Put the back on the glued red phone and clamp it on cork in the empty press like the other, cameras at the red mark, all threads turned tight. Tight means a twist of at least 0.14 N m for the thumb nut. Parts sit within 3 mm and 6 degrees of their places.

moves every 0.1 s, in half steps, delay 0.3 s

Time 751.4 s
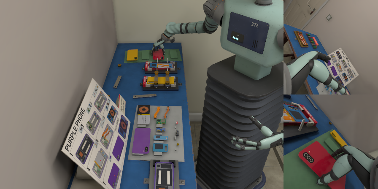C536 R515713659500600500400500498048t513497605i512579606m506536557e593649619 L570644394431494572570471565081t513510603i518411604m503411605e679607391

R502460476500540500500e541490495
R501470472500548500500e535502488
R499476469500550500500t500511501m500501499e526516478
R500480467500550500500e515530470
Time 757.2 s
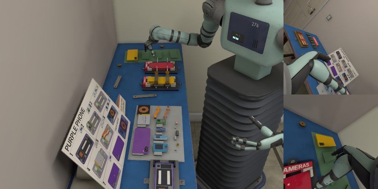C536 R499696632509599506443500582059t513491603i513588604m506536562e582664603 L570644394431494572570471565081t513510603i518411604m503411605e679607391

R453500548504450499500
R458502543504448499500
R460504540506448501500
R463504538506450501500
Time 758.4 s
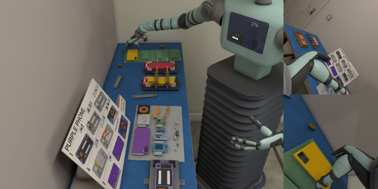C536 R470703660500598520400500500059t513491603i513588604m506536562e556640620 L570644394431495572570471565081t513510603i518411604m503411605e679607391

hold
hold
hold
R502496498
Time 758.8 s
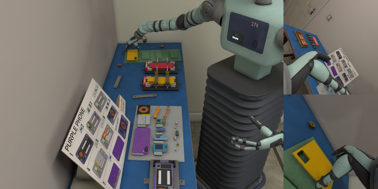C536 R470705661500598521400500500059t513491603i513588604m506536562e553641619 L570644394431494572570471565081t513510603i518411604m503411605e679607391

R502496498
hold
hold
hold
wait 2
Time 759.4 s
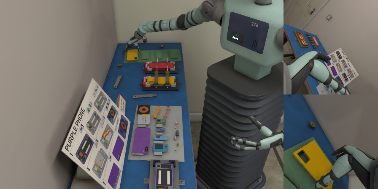C536 R470705660500598521400500500059t513491603i513588604m506536562e553641619 L570644394431494572570471565081t513510603i518411604m503411605e679607391

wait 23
R500506500
R500518498
R500524498
R500524500500500502500
R500518500
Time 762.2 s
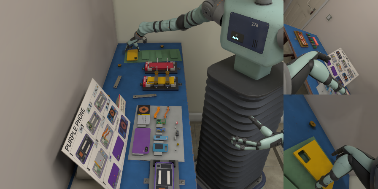C536 R470706660500598521400500500059t513491603i513588604m506536562e553641618 L570644394431494572570471565081t513510603i518411604m503411605e679607391

R502512500
hold
hold
hold
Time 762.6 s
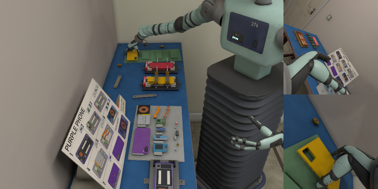C536 R469712660500598521400500500059t513491603i513588604m506536562e549643615 L570645394431494572570471565081t513510603i518411604m503411605e679607391

hold
hold
R500498498
hold
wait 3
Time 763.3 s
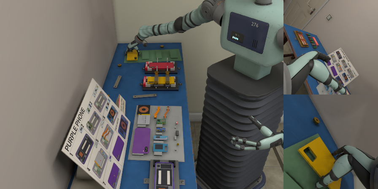C536 R470712660500598521400500500059t513491603i513588604m506536562e549644615 L570645394431494572570471565081t513510603i518411604m503411605e679607391

Rt500506501i500494501
Rt500509501i500492501
Ri500493501
Rt500506500i500495500
Rt500507501i500492501
Rt500515502i501484502m500500498
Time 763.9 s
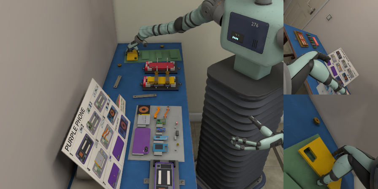C536 R470712660500598521400500500050t513497604i513582605m506536562e549644615 L570645394431494572570471565081t513510603i518411604m503411605e679607391

Rt500522501i501478501m500500497
hold
R502494500t501523500i501478500m500500497
R502482500500504500500m500500497
R505466497500510500500
R512456488500526500500m500500497
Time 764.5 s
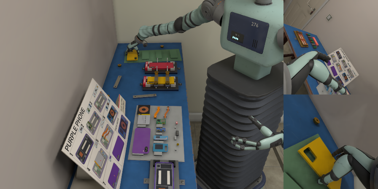C536 R470712660500598521400500500047t513498605i513580606m506536559e549644615 L570645394431494572570471565081t513510603i518411604m503411605e679607391

R520452479498544500500
R527458472498552500500
R530464469500554500500m500500498
R535470464500556502500
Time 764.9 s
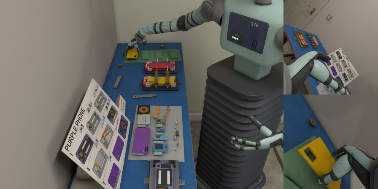C536 R471707659502598521400500510047t513498605i513579606m506537556e556642619 L570644394431495572570471565081t513510603i518411604m503411605e679607391

R542476457498556502500e532540479
R550482450498554500500m500501499
R556486445500554498500
R564490438500554498500
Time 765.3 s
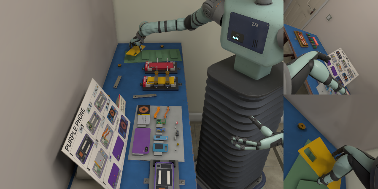C536 R478699652510598518413500548047t513498605i513579606m506537554e566644621 L570644394431494572570471565081t513510603i518411604m503411605e679607391

R569494431498554500500
R572498427498554500500
R574502426498554498500
R569506429498552498500
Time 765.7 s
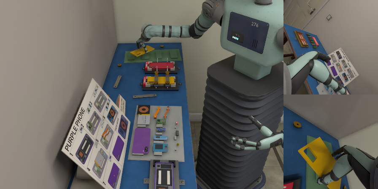C536 R491696640516598513439499579047t513498605i513579606m506538553e573656613 L570644394431494572570471565081t513510603i518411604m503411605e679607391

R563510434498552498500
R558516439499550496500e495542393
R553524444497544495500e498528406
R538528460498528498500
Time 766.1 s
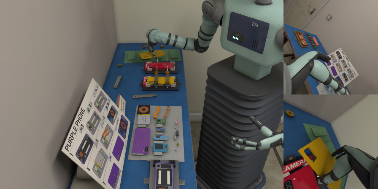C536 R507696625518598506476499597048t513498605i513579606m506538553e577670593 L570645394431494572570471565081t513510603i518411604m503411605e679607391

R521530475498510498500
R510520490
hold
hold
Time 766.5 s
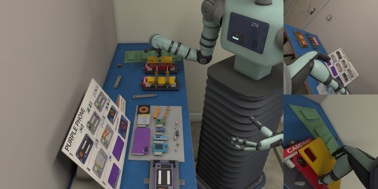C536 R518700614519598500507499600048t513498605i513579606m506538553e578677574 L570645393431494572570471565081t513510603i518411604m503411605e679607391

hold
hold
hold
hold
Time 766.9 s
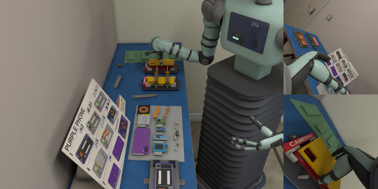C536 R519703612520598499507499600048t513498605i513579606m506538553e580677573 L570645393431494572570471565081t513510603i518411604m503411605e679607391

R498498502
hold
hold
hold
R502512502500500498500
